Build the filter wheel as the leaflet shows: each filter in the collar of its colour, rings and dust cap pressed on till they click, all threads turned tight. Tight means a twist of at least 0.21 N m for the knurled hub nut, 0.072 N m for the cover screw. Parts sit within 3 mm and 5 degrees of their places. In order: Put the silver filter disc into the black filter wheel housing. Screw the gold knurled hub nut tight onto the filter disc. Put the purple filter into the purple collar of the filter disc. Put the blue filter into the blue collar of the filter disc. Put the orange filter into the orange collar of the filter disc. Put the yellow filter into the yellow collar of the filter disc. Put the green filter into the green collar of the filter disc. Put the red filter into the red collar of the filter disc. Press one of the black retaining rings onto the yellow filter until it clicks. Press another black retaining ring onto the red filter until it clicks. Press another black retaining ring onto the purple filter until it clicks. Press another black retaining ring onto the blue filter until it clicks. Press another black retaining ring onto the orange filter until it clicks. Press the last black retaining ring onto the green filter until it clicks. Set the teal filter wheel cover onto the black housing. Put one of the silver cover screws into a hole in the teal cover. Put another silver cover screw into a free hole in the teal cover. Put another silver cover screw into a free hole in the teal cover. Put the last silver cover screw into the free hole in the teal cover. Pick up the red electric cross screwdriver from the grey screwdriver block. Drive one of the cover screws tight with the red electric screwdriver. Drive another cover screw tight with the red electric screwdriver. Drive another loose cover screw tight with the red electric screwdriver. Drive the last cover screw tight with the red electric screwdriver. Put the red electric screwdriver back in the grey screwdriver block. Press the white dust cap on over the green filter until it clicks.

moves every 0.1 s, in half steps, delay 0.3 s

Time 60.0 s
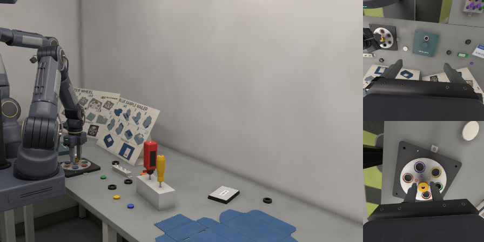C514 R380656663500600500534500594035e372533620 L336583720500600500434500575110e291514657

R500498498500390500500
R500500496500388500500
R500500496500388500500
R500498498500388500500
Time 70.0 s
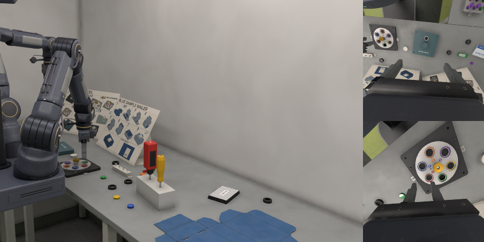C514 R395647653499600500474500597036e391524608 L336583720500600500434500575110e291514657

R527510479
hold
hold
hold
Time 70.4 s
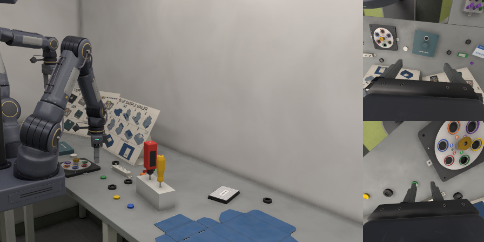C514 R410649642499600500474500597036e401523603 L336583720500600500434500575110e291514657

hold
hold
R498500500
hold
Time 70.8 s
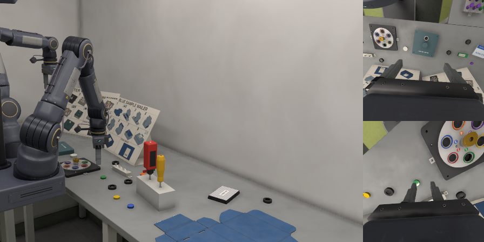C514 R411649641499600499474500597036e402523603 L336583720500600500434500575110e291514657

hold
R500498498
hold
B500500499
B499504492
B497510480
B496518465
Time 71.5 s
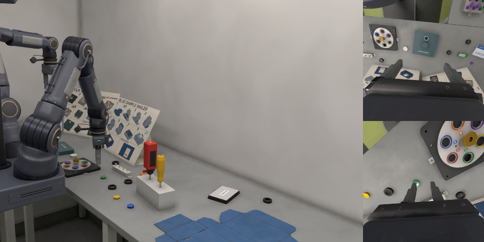C514 R411649642499600499474500597036e402524603 L336583720500600500434500575110e291514657

B495524451
B494530439
B493534432
B492537426
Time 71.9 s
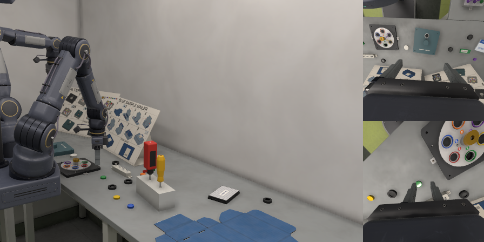C514 R411649639499600500481500598036e399524601 L341583722500600500440500580110e291514661

B492537425
B492537425
B493534432
B494531437
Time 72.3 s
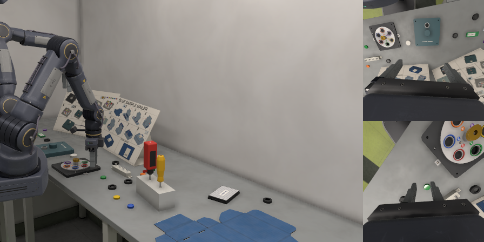C514 R408649632499600500501500600036e389524598 L356583727500600500457500590110e295514677

B495525449
B496518463
B497511476
hold
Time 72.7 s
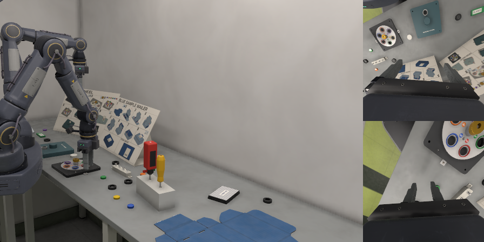C514 R403649626499600500521501598036e378524596 L372583730500600500475500597110e302514692

hold
hold
hold
hold
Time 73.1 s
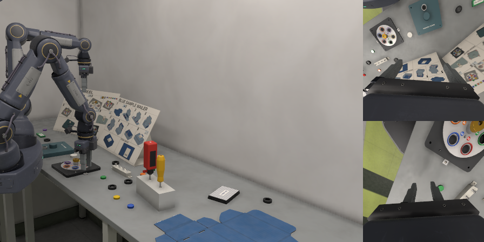C514 R402649624499600500526500597036e374524595 L376583729500600500481500598110e306514697

hold
hold
L481512515500494500460
L462526537500488500460
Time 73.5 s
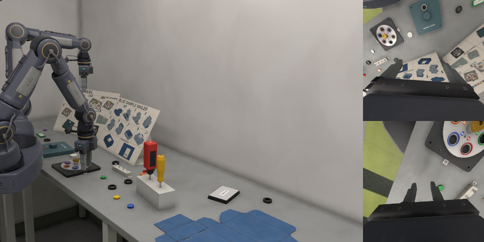C514 R402649624499600500526500597036e374524595 L376583729500600500481500598110e305514697

L443540559500482500460
L434548567500478500500
L430550572502476499460
L428552573502476499460
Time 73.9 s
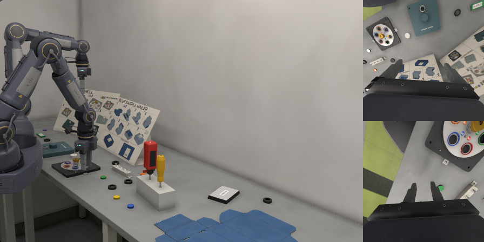C514 R402649624499600500526500597036e374524595 L371587735500600499475500597110e304514697

L426552574500476500462
L426552574501476502500
L430550572503478501500
L430552572503478501500
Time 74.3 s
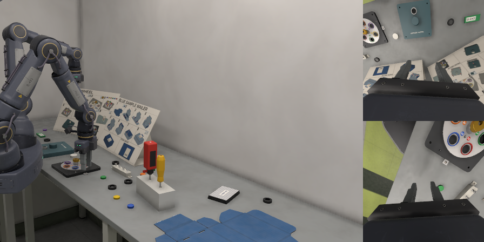C514 R402649624499600500526500597036e374524595 L357598750500600499459501591057e305514696

L426552574500476500500
L428550573500476500500
L430552572502476499500
L428552573503478501500
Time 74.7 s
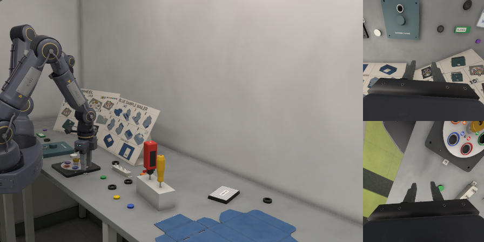C514 R402649624499600500526500597036e374524595 L342609766500600499444500583040e312515701

L430550572501478502500
L429552575501476502500
L430552572502476499500
L428552573502476499500
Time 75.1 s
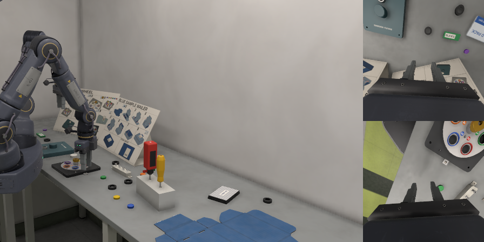C514 R402649624499600500526500597036e374524595 L327620781500600499431500572040e321521712

L430550572502478499500
L430552572503478501500
L428552573503476501500
L431552573500476500500
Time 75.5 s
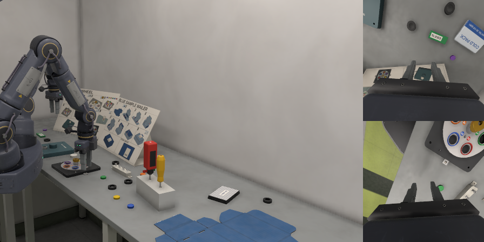C514 R402649624499600500526500597036e374524595 L313632797500600499420500559040e325533728

L431554573500476500500
L436556567502478499500
L451548549503484501500
L467538531503488501500
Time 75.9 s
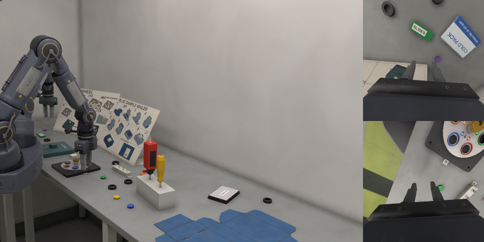C514 R402649624499600500526500597036e375524595 L298643813500600499411500545040e321551743

L485520514
L493506504
hold
hold
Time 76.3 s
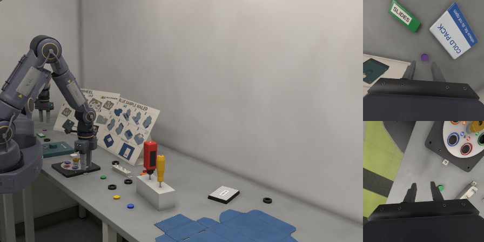C514 R402649624499600500526500597036e375524595 L289653822500600500406500535040e313569751

hold
L501498497
L501508497
L498524497
L497536495499500498500
L497538492
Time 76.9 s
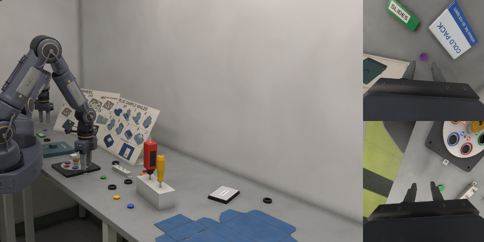C514 R402649624499600500526500597036e375524595 L289653823500600500406500535040e312571751

L498534494
L500528496
L499520498
hold
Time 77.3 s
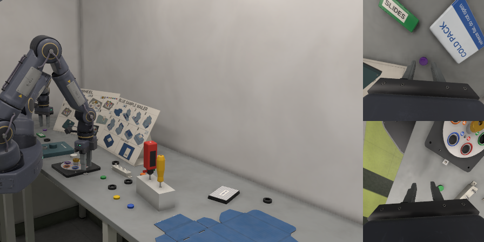C514 R402649624499600500526500597036e375524595 L288661822500600500406500535040e311574752

hold
hold
L498496497500500500478
hold
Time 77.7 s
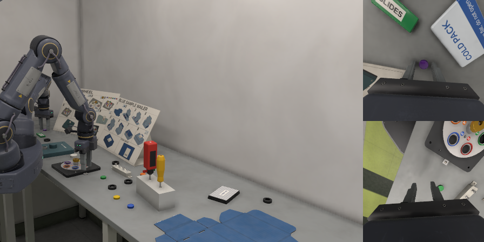C514 R402649624499600500526500597036e375524595 L288665822500600500406500535040e311577753

L499498498
hold
hold
hold
hold
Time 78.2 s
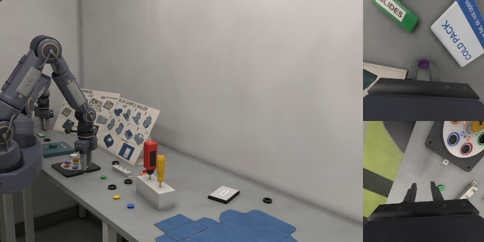C514 R402649624499600500526500597036e375524595 L288665822500600500406500535024e311577753

L498498497500500500494
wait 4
L498496497
hold
hold
L500498496
hold
L498496497
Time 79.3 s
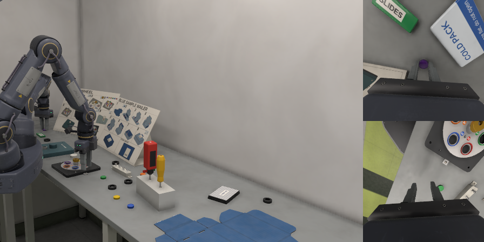C514 R402649624499600500526500597036e375524595 L288664822500600500406500535024e311577753

L499480498
L500462493
L514450470
L528446444
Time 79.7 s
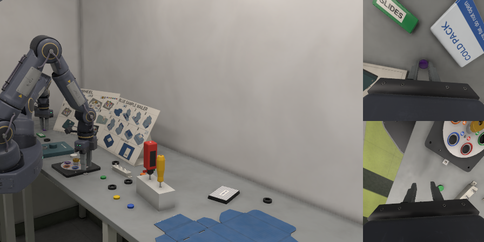C514 R402649624499600500526500597036e375524595 L288664822500600499406500535024e311577753

L540454419
L545468404
L549478399
L551480398e535420444
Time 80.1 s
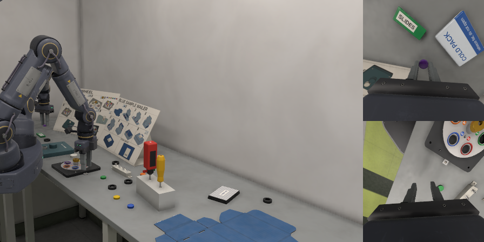C514 R402649624499600500526501597036e375524595 L292654815500600500406500535024e315564749

L548482397e530428443
L550482396
L547484400498498501500
L549484399
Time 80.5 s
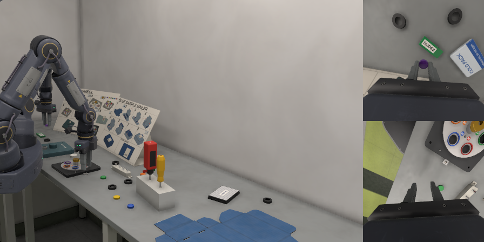C514 R402649624499600500526501597036e375524595 L303650794500600500406500535024e323544738

L551484398
L551482398
L548484402
L547486400
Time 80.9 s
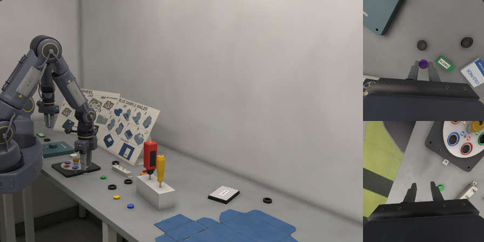C514 R402649624499600500526501597036e375524595 L314647773500600500406500534024e326530725

L551488398
L549492399
L549496399499498498500
L549498399
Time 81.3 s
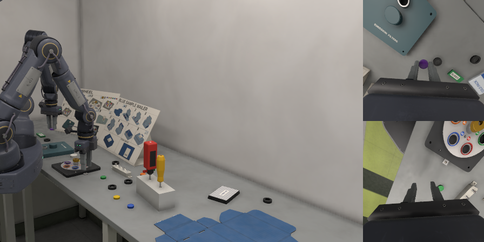C514 R402649624499600500526501597036e374524595 L324644753500600500406500534024e323520711

L550502401
L550504401
L550506401
L551506395
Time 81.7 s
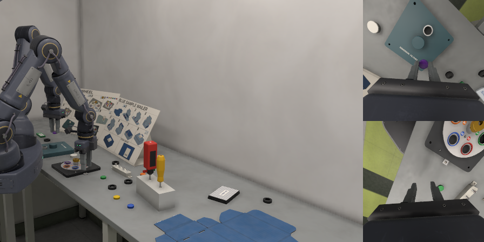C514 R402649624499600500526501597036e374524595 L335643732500600500406500534024e317515702

L550508396500498500500
L547506400
L549508399
L549508399
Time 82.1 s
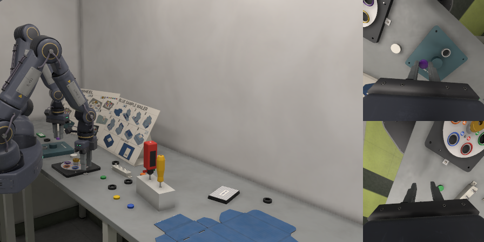C514 R402649624499600500526501597036e375524595 L346645711500600500406500534024e317514699

L551508398
L551508398
L550510401
L548512405
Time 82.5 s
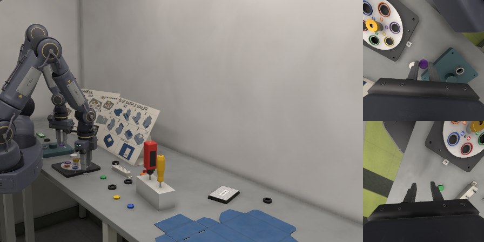C514 R402649624499600500526500597036e374524595 L356647691499600501406499533024e330514693

L538516423
L527516447
L515510471
L505504490499498498500
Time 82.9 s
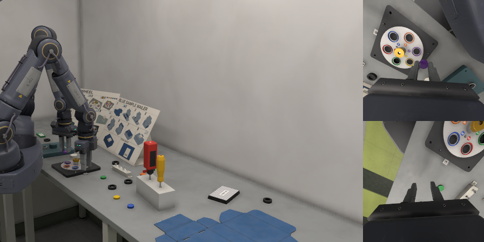C514 R402649624499600500526500597036e374524595 L366649671500600501406499534024e344515679

L499500498
hold
hold
hold
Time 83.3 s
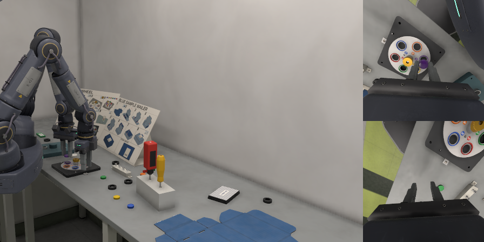C514 R402649624499600500526500597036e374524595 L369651666500600500405500533024e350517673

L499500503
hold
hold
hold
L500516500
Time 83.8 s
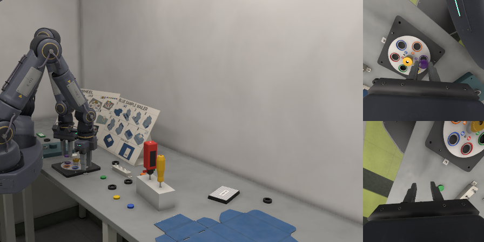C514 R402649624499600500526500597036e374524595 L369651667500600500405500533024e350517673

L498534501
L497536499
L499526498
hold
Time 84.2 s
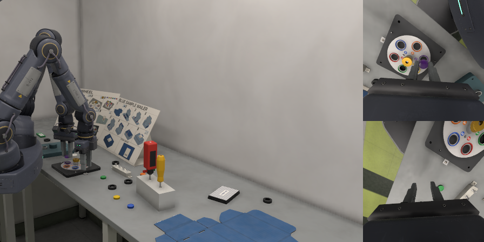C514 R402649624499600500526500597036e374524595 L369654667500600500405500532024e352518672

hold
hold
L497502499
L497504499
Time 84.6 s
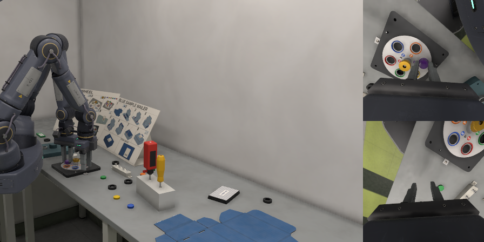C514 R402649624499600500526500597036e374524595 L370658667500600500405500532024e359522670

L498506501
hold
L499502498
hold
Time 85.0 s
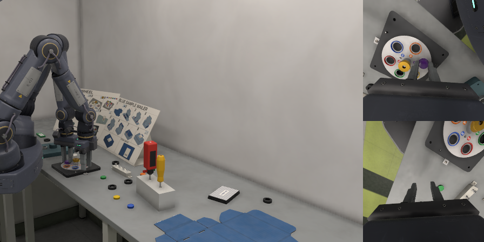C514 R402649624499600500526500597036e374524595 L369659667500600500405500533024e360523669

hold
hold
L498498501500500500510
L498498501500500500506
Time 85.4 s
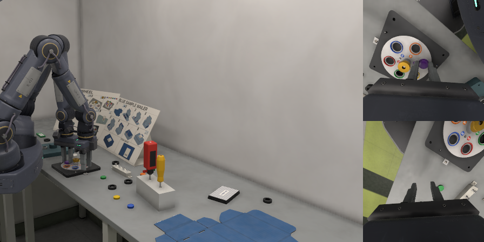C514 R402649624499600500526500597036e374524595 L369660667500600500405500533024e361523669

hold
hold
hold
hold
R508500490500498500505 L499488498
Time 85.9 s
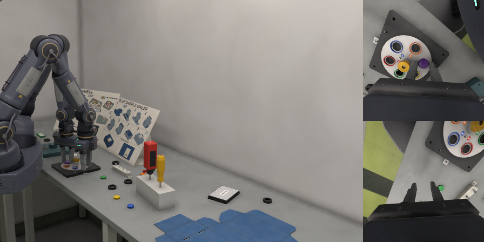C514 R402649624499600500526500597036e374524595 L369660667500600500405500532030e361523669

R525500472500496500500 L499466498
R545500452500494500500 L497456499
R560500435500492500500 L496470498
R569500427500492500500 L503478501501506502511
R573500422500490500500 L516472502501516502500
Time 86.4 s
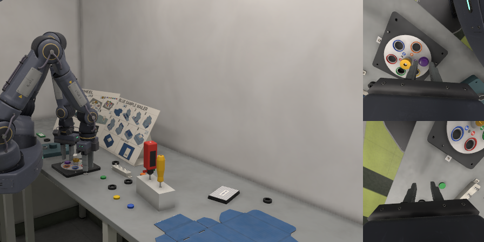C514 R406650620499600500524500597036e376524594 L370655667500600500405500532030e357521671

R573500422501490497500 L532464505500526500500
R573500422501490497500 L547464510500534500500
R573500422499490498500 L562468515500536500500
R573500424500490500500 L569472515500536500500
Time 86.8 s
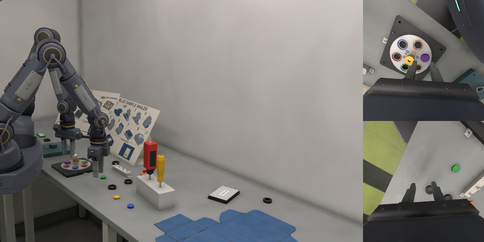C514 R421650605499600500518500598041e383526583 L372649667500600500408500539040e349517674

R571500425500490500500 L574476514500538500500
R573500422499492498500 L576476515500540500500
R573502424499492498500 L577478517499538498500
R569506427500490500500 L576478518499536498500
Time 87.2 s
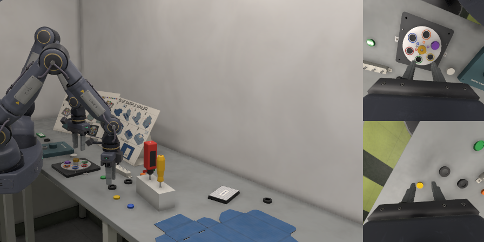C514 R436650589499600500511500599041e389530572 L385643670499600500421500562041e347516681

R560510438500492500500 L576478518500538500500
R543516453501494497500 L577478516502538499500
R524514475 L577480516502538499500
L577478516499538498500
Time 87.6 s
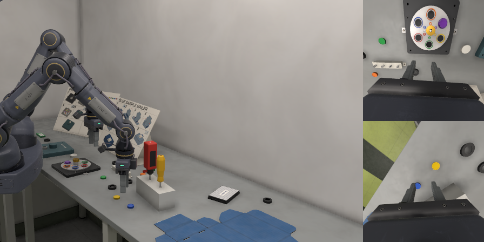C514 R451651573499600500504500600041e396537564 L402639674500600500441500581041e352519686

L577478516499538498500
L577478516500538500500
R497498499 L565482512500532500500
L551486512500526500500
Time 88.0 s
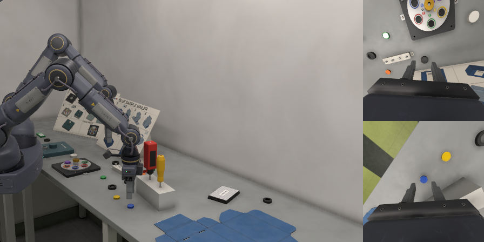C514 R456654569500600500502500600041e399541560 L418634677500600500466500594041e358524689

L529490508501516497500
L512494504
hold
L497498499500500500500
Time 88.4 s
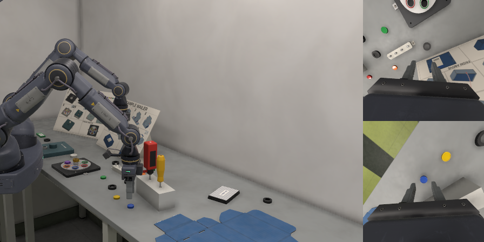C514 R456654569501600500502500600041e399541560 L431631680499600500487500599041e365530690

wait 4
R497498502
hold
R498498501
hold
